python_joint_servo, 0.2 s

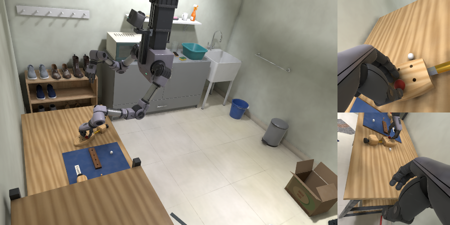R joints 10 38 132 69 -95 -21, 420 -270 222, 0 0 -100, 50 86 0, 46, tips 15 16 124, 23 78 125, 5 78 125, -11 41 66, -27 38 60. L joints 27 8 81 34 -82 -45, 591 250 63, 0 0 -100, -69 72 0, 22, tips 14 -28 124, 22 -66 126, 5 -64 126, -12 -43 56, -28 -40 51. Torso joints 507. Base. Camera 877 1581 1200, -49 -69 -54, -86 47 18
right.servo_j([0.166, 0.667, 2.295, 1.199, -1.666, -0.368])
right.gripper.move(0.046)
right.move_thumb(0.015, 0.016, 0.124)
right.move_index(0.023, 0.078, 0.125)
right.move_middle(0.005, 0.078, 0.125)
right.move_ring(-0.011, 0.041, 0.066)
right.move_little(-0.027, 0.038, 0.060)
left.servo_j([0.465, 0.136, 1.420, 0.593, -1.435, -0.786])
left.gripper.move(0.022)
left.move_thumb(0.014, -0.028, 0.124)
left.move_index(0.022, -0.066, 0.126)
left.move_middle(0.005, -0.064, 0.126)
left.move_ring(-0.012, -0.043, 0.056)
left.move_little(-0.028, -0.040, 0.051)
torso.move(0.507)
base.move(0.000, 0.000, 0.000)

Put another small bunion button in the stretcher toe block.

right.servo_j([0.164, 0.667, 2.298, 1.198, -1.666, -0.367])
right.move_index(0.023, 0.077, 0.125)
right.move_ring(-0.012, 0.040, 0.066)
left.servo_j([0.453, 0.179, 1.529, 0.624, -1.510, -0.722])
left.gripper.move(0.037)
left.move_thumb(0.015, -0.021, 0.124)
left.move_index(0.023, -0.073, 0.126)
left.move_middle(0.005, -0.073, 0.126)
left.move_ring(-0.012, -0.042, 0.061)
left.move_little(-0.028, -0.039, 0.055)
